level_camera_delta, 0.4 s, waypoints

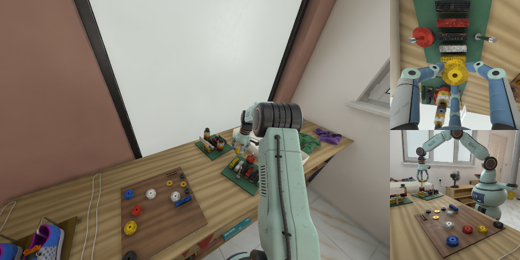R 292 607 614, 0 100 -1, -96 -1 -28, 47, tips 0 -32 146, 28 16 146, -27 15 146. Base. Camera 780, 0 58 81, 100 0 0

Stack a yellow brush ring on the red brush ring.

R603498522500500499485t500509498i488494496m512494496 B500500500
